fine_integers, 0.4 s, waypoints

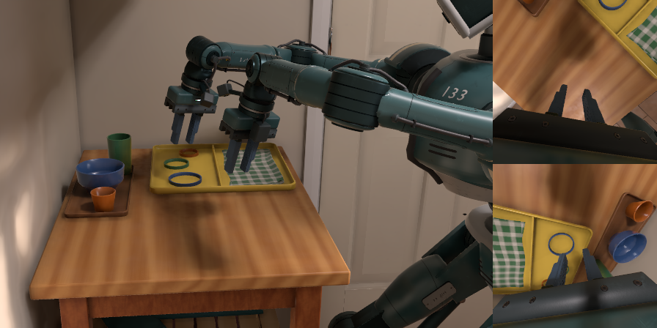R 560 -342 886, 23 -12 -97, 89 43 15, 30. L 466 -143 885, 23 -13 -97, -88 -45 -15, 30. Base. Camera 675 1014 1320, -18 -92 -34, -98 19 2
55988,-34245,88589,15468,24324,273,3004,46556,-14295,88539,-26275,16470,-4097,3005,0,0,0

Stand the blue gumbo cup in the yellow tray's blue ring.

55943,-34314,88626,15461,24311,303,3004,46512,-14330,88561,-26258,16462,-4094,3005,297,17,783
